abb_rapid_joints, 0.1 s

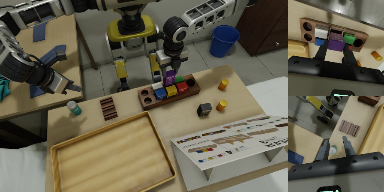R joints 101 62 -94 91 -59 101 -98, 405 -284 978, -29 31 -91, 75 67 0, 37. L joints 104 32 -101 109 -79 83 82, 396 93 927, 0 0 -100, -11 99 0, 42. Torso joints 351. Base. Camera 805 -78 1471, -51 7 -86, 21 98 -5
T_ROB_R: MoveAbsJ [101.4,61.6,-93.9,91.3,-59.5,100.7,-98.3], vmax, fine, tool0;
T_ROB_R: g_MoveTo 37.3;
T_ROB_L: MoveAbsJ [104.5,32.3,-100.8,109.4,-79.2,83.4,81.7], vmax, fine, tool0;
T_ROB_L: g_MoveTo 42.4;
Set_torso [350.7];
Set_base [0.0,0.0,0.0];

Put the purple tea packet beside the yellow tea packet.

T_ROB_L: MoveAbsJ [103.1,32.1,-101.6,109.7,-80.8,82.0,82.2], vmax, fine, tool0;
T_ROB_L: g_MoveTo 36.0;
Set_base [-0.1,0.0,0.0];
